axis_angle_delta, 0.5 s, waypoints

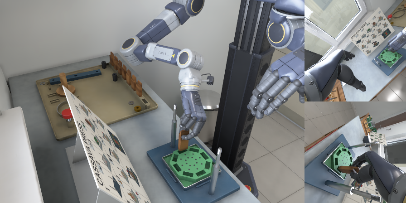R 440 126 127, 45 -11 -88, 23 97 0, 9, tips 15 33 124, 23 58 125, 6 57 125, -11 42 56, -22 42 51. L 446 373 392, 0 0 -100, -88 48 0, 96, tips 15 12 123, 21 -106 124, 4 -106 125, -13 -107 122, -28 -104 102. Base. Camera 944 539 725, -54 -61 -59, -75 67 -1

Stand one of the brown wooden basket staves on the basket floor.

right position: 0.2 0.0 -1.4; rotation: -0.52 0.07 0.85 1.6; gripper: 0.0; thumb: 0.1 1.5 -0.5; index: -0.1 -0.7 -0.3; middle: -0.1 -0.8 -0.4; ring: 0.0 0.0 0.0; little: 0.1 0.0 0.1
base: 0.0 0.0 0.0
